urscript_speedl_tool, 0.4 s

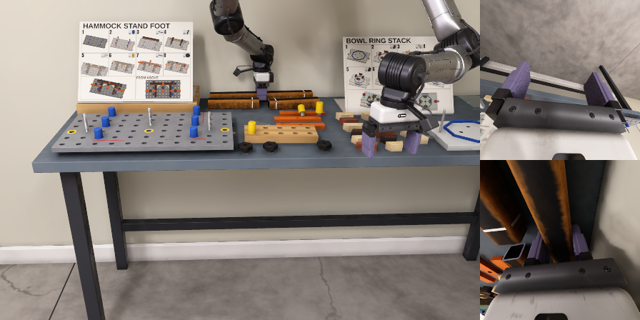R 87 566 1777, 0 100 0, -9 0 100, 38. L 335 414 917, 0 100 0, -98 0 -20, 94. Base. Camera 593, 0 44 90, 100 0 0

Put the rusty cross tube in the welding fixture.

speedl(in_tool([0.000, 0.000, -0.227, 0.00, 0.00, 0.00]), a=5) # right
rq_move(179) # right
speedl(in_tool([0.000, 0.000, 0.000, 0.00, 0.00, 0.00]), a=5) # left
rq_move(0) # left
set_base([0.000, 0.000, 0.000])
